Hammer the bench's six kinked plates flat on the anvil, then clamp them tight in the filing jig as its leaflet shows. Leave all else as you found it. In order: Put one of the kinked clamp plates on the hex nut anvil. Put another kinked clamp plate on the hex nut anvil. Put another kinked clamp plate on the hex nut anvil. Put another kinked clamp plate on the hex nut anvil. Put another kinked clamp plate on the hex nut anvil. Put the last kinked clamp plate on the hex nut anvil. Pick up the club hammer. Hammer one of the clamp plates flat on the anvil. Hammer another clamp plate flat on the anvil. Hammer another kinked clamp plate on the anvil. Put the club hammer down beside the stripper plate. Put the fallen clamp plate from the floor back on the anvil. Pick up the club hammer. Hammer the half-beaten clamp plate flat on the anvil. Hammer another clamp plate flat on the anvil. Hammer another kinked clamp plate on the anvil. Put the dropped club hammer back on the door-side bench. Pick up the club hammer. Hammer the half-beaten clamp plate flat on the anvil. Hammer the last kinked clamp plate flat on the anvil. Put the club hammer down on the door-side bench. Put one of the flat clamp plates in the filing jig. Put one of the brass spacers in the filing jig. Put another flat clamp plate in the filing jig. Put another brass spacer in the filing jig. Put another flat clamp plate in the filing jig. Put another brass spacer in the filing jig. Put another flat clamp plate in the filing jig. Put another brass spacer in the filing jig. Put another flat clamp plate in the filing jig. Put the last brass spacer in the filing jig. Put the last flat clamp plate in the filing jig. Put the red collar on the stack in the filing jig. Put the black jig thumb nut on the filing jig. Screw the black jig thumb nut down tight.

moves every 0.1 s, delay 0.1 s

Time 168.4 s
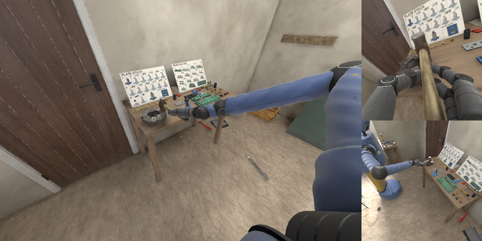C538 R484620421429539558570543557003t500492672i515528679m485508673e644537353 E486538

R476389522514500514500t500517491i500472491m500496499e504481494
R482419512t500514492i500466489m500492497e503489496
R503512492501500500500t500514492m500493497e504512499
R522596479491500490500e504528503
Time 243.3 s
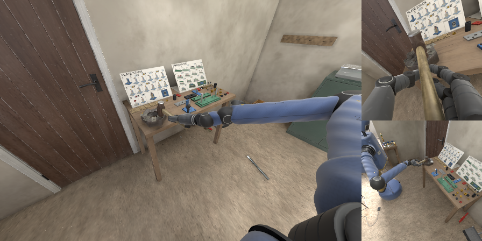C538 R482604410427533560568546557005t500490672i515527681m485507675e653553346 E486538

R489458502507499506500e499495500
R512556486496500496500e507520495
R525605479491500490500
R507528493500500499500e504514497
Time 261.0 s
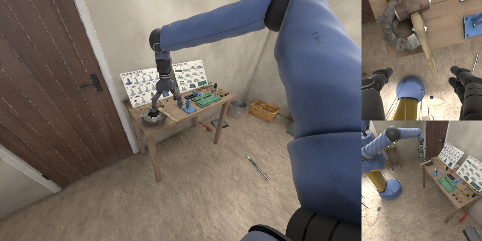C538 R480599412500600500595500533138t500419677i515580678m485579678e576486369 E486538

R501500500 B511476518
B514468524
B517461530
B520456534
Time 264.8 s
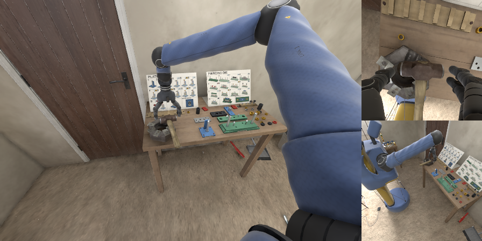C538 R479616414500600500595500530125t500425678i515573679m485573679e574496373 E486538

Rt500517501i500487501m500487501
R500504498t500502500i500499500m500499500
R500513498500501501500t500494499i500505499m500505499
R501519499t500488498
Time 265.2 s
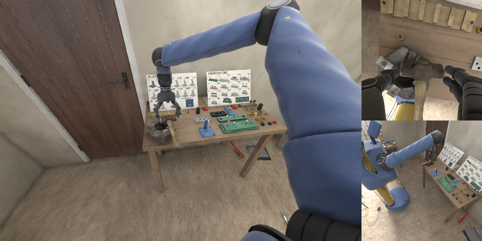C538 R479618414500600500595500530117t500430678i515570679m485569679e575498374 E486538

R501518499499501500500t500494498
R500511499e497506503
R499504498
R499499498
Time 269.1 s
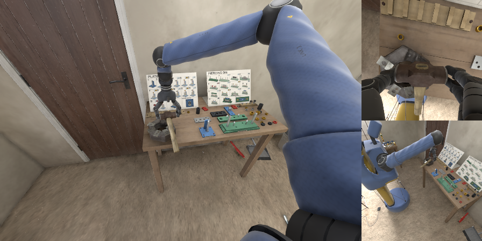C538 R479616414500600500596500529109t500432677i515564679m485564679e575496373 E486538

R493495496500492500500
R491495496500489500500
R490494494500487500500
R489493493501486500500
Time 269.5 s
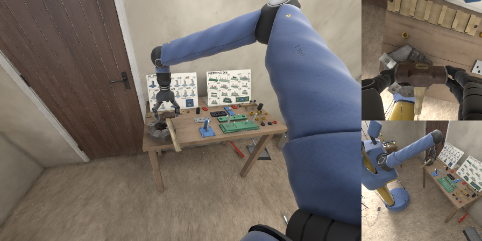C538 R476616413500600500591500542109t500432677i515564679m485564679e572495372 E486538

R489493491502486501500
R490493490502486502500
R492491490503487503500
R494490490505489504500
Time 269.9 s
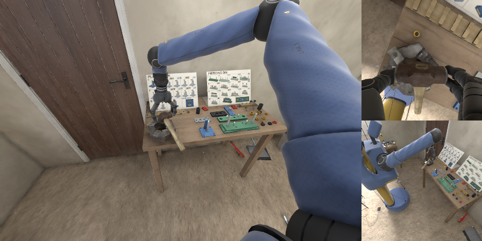C538 R472615410498600503580500559109t500432677i515564679m485564679e572493372 E486538

R497488489506490505500e518496495
R500488489507492506500e523497494
R502487491507496507500e527499494
R504488491507498507500e528501494
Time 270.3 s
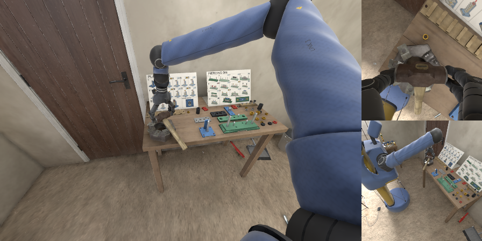C538 R471612406489599511572500570109t500432677i515564679m485564679e581491369 E486538

R507486491506500507500e530501493
R509484490506501507500e532500491
R512484490506502506500
R514487491505502505500
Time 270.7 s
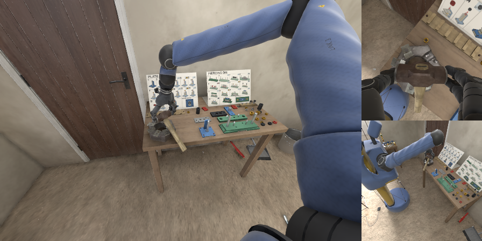C538 R475608403479595522572500569109t500432677i515564679m485564679e594491366 E486538

R517491493504504504500
R520492497504507503500
R524494500503510502500
R528494502502512501500
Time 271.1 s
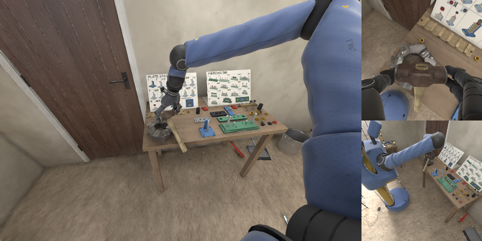C538 R481606402476593529577500563109t500432677i515564679m485564679e604492362 E486538

R530496503502514501500e519502492
R531496504501515500500e517501492
R530497506500515499500e513501494
R530498509499514499500e512502494
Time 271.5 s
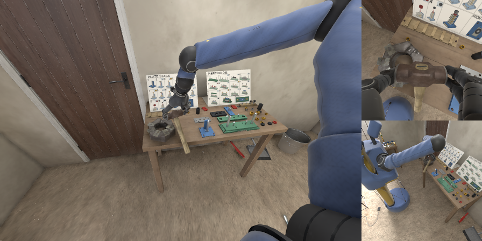C538 R494606404481592535589500547109t500432677i515564679m485564679e612493359 E486538

R528500513497513498500e509503497
R526501516494511497500e504505500
R521502521491509496500e498505504
R517504525489507496500e492505507
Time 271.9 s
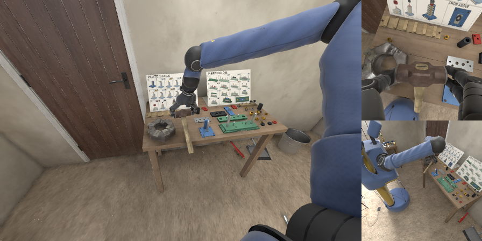C538 R506609411490594532595500530109t500432677i515564679m485564679e614494359 E486538

R510507528486504496500e483507512
R506510530485503496500e474509517
R500511532485502496500e465510520
R498512533485501496500e459512522
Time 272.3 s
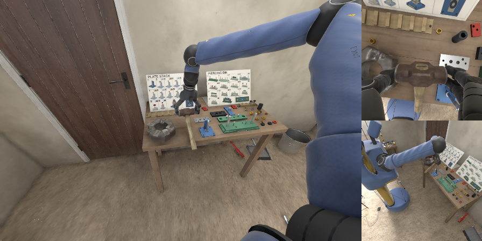C538 R510615424497599510597501523109t500432677i515564679m485564679e604497365 E486538

R496513532486500496500e456514522
R495514530487500497500e452515522
R495514527489500497500e451516520
R495513525490500497500e452517517
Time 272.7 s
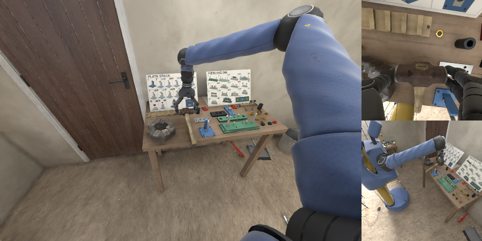C538 R510623435501600491597501523109t500432677i515564679m485564679e585503374 E486538

R495510520493500498500e458516514
R496508516495500498500e466515510
R497505512e474512508
R498503508499500499500e480510506
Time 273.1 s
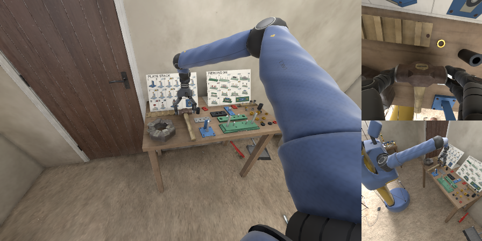C538 R508629444504598480597501523109t500432677i515564679m485564679e571509378 E486538

R498500504499500499500e487508503
Re492506502
R499497499
R500495499501500500500
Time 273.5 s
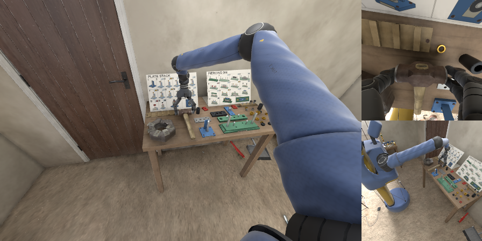C538 R508631445504598479597501523109t500432677i515564679m485564679e568511379 E486538

hold
hold
hold
R499500499503500501500
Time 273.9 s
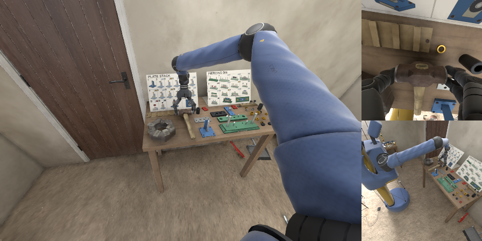C538 R508631445504598479597501523109t500432677i515564679m485564679e569511379 E486538

R499506499504500501500
R500508498504500501500
R499506498504500501500
R499501498
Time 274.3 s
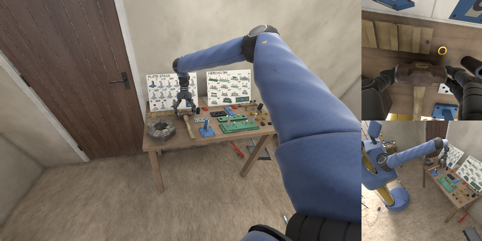C538 R508635445503599483597501523109t500432677i515564679m485564679e573513379 E486538

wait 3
R500498499
R500499499
R499495499
hold
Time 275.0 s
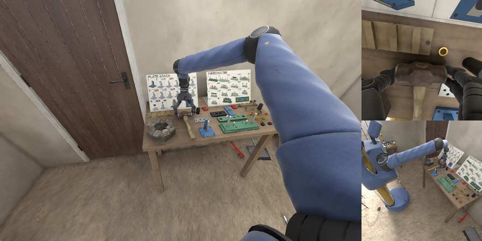C538 R508636446503599485597500523109t500432677i515564679m485564679e573513379 E486538

R500495499
hold
hold
R499495499
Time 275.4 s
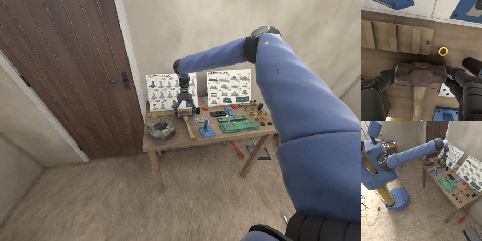C538 R508636445503599485597501523109t500432677i515564679m485564679e574513379 E486538

hold
R499496499
hold
R499497499
R499498499
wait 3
R499495499
hold
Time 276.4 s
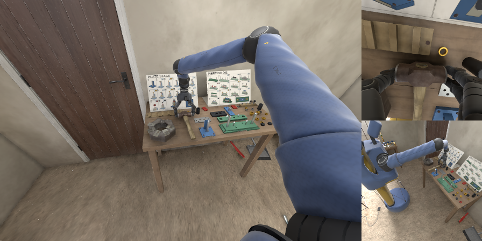C538 R508636445503599485597500523109t500432677i515564679m485564679e573513379 E486538

hold
hold
R499494499
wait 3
R500498498500500500500t500524500i500483500m500483500
Rt500508500i500494500m500494500
Rt500499500i500501500m500501500
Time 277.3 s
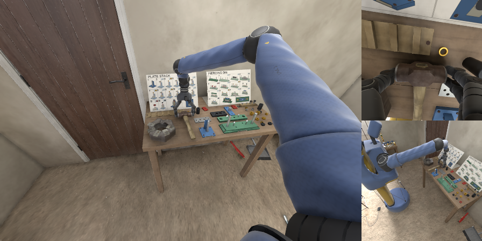C538 R508636445503599484597501523110t500432677i515564679m485564679e573513379 E486538

R500498499t500498500i500502500m500502500
Rt500497500i500503500m500503500
Rt500497500i500504500m500504500
Ri500503500m500502500
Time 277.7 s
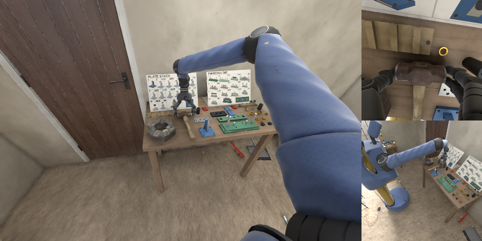C538 R508636446503599485597501523118t500427677i515568679m485567679e573513380 E486538

Ri500501500
Rm500501500
Rt500501500i500501500
Rm500502500
hold
R499496499t500501500
R499483499
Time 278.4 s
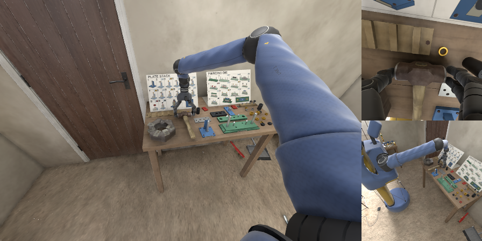C538 R508636446503599484597501523120t500427677i515570679m485570679e573513379 E486538

R499468499501501500500
R499451497i500501499
R497445493500501500500
R484453480500504500500e497471489
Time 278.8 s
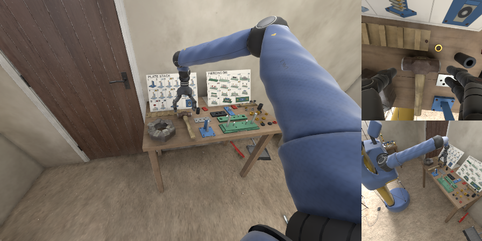C538 R507616444502599486598501521120t500428677i515570678m485570679e575503376 E486538

R472471465501509500500e498473489
R463486455502514499500
R461494451503517499500
R460498451503520499500
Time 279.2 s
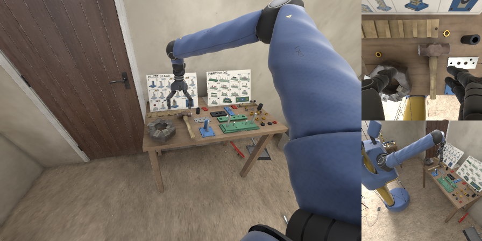C538 R494611429501599489600499504120t500428677i515570678m485570679e577495372 E486538

R460498450504521500500
R459497449504522500500e497503502
R460496450504521500500e486489497
R460496451503520500500e480486497
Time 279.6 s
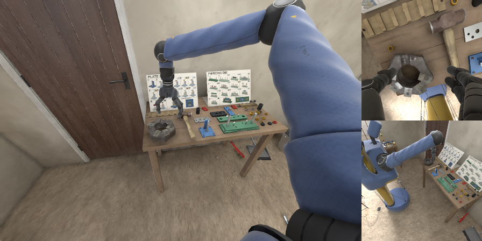C538 R475610406500600497595499469120t500428677i515570678m485570679e575494372 E486538

R463497454503517500500e479494500
R468498460502514500500e481501503
R474499468501510500500e483502503
R480498475500506500500
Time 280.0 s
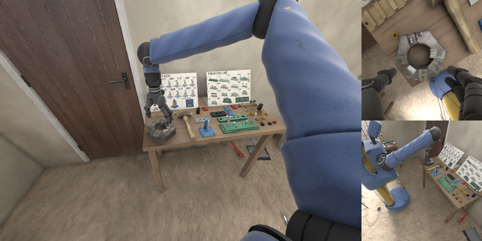C538 R464610393500600500588500453120t500428677i515570678m485570679e567491372 E486538

R485498481500504500500
R492498490
R496499496
hold
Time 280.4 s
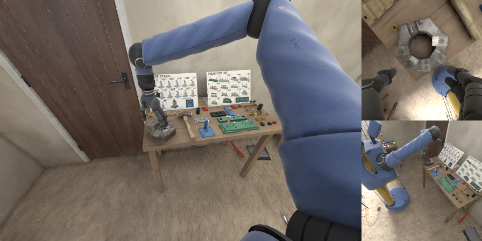C538 R461610388500600500587500450120t500428677i515570678m485570679e564491372 E486538

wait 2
Rt500499500i500501500m500502499
Rt500494501i500506501m500506500
Rt500488501i500513501m500512500
Rt500484500i500517500m500511501
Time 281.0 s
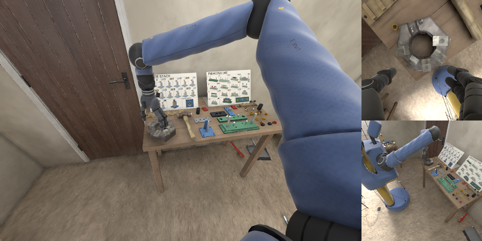C538 R460610388500600500587500450128t500424677i515575678m485574678e564492372 E486538

Rt500490500i500513499m500513499
Rm500509499
Rt500496499i500502500
Rt500497499
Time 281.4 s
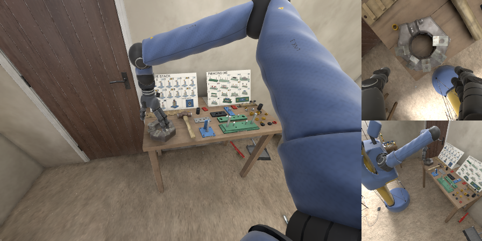C538 R460610388500600500587500450152t500411677i515590678m485589678e564492372 E486538

hold
R504499495500506500500t500509500i500490500m500490500
R512499489500517500500t500513500i500488500m500487500
R519499484500529500500t500512500i500489500m500488500
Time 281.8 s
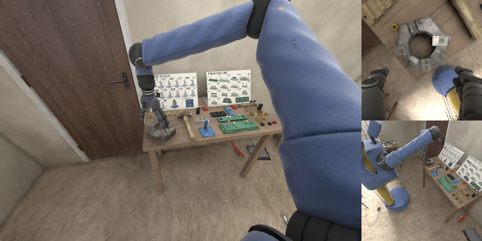C538 R462610387500600500584500445148t500414677i515584679m485584678e567492372 E486538

R523499481499538500500t500509500i500489500m500488500e526509501
R523498481499544500500t500507500i500489500m500488500e525509500
R521498482499545499500t500506500i500489500m500488500e524509500
R520499482498546499500t500506500i500489500m500488500e523511501
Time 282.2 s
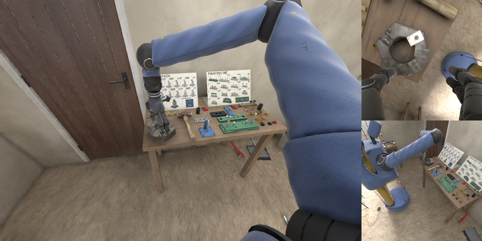C538 R471609380499600500541501409121t500426677i515570678m485569678e577495372 E486538

R520499482498546499500t500506500i500489500m500488500e523511501
R521499483499545499500t500507500i500489500m500488500e522499495
R521499482499541499500t500508500i500489500m500488500e518479486
R519498483499534500500t500509500i500488500m500488497e516474483
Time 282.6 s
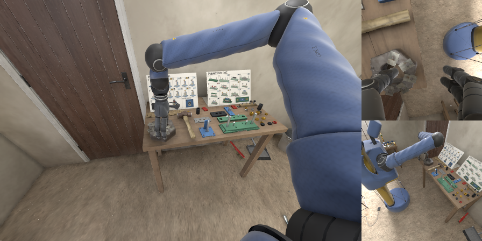C538 R480610373499600500477499403099t500434677i515557678m485554678e585493369 E486538

R515498485499524500500t500509500i500488496m500488491e515487489
R511500490499514500500t500509500i500488491m500487485
R505500496499506500500t500509499i500487483m500488485
Rt500509499i500489486m500489491
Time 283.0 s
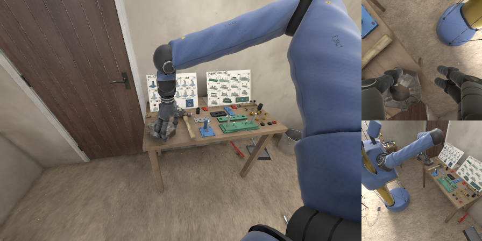C538 R486609368498600499448499414072t500445677i515541672m485537666e590490367 E486538

Rt500511492i500490491m500491496
Rt500512487i500491497m500496499
Rt500512484i500496499m500496500
Rt500511489i500496500m500498500
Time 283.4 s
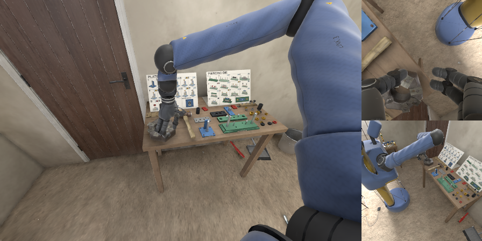C538 R486609368499600499448498414046t500459667i515528660m485528660e590490367 E486538

Rt500509494
Rt500507498
Rt500495504m500498500 B500500504
Rt500501501i500495498m500494498 B500500510
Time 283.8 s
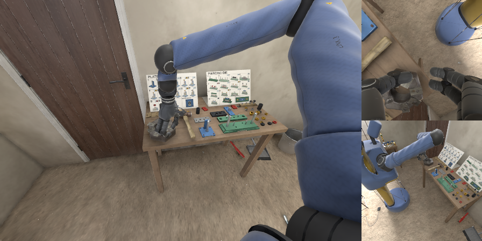C538 R486609368499600499448498414033t500470658i515526660m485526660e589490367 E486538

Rt500503499i500501500m500500501 B500500518
Rt500506498i500501500m500502500 B500500526
Rm500503501 B500500534
B500500542
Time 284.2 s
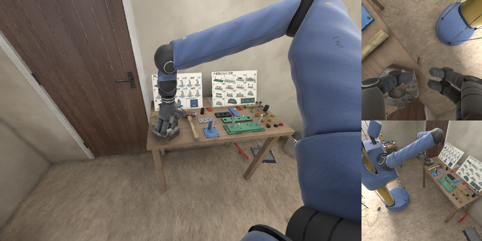C538 R486609368498600499448498414031t500472659i515525660m485525660e587490368 E486538

B500500549
B500500557
B500500563
B500500568
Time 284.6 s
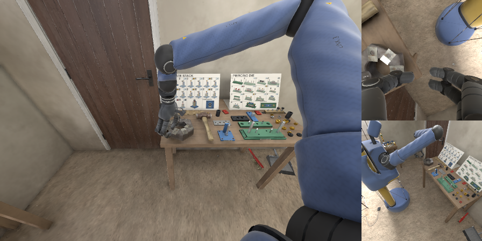C538 R485609368499600499448498414031t500472659i515526660m485526660e586490369 E486538

B500500573
B500500578
B500500580
B500500582
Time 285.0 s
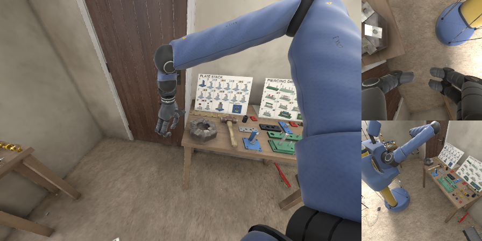C538 R486609368499600499448498414031t500472659i515526660m485526660e585490369 E486538

B500500585
B500500586
B500500588
B500500586
